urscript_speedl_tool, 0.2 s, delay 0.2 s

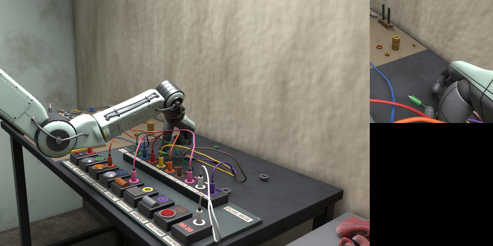R -36 448 1268, -20 97 14, 54 -1 84, 21, tips 22 28 129, 23 84 131, 8 53 90, -13 49 79. Base. Camera 476, 1 27 96, 100 -2 0

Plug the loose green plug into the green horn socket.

speedl(in_tool([0.000, 0.000, 0.000, 0.00, 0.00, 0.00]), a=5)
rq_move(208)
set_thumb([0.000, 0.000, 0.000])
set_index([0.000, 0.000, 0.000])
set_middle([0.000, 0.000, 0.000])
set_ring([0.000, 0.000, 0.000])
set_base([0.000, 0.000, 0.00])
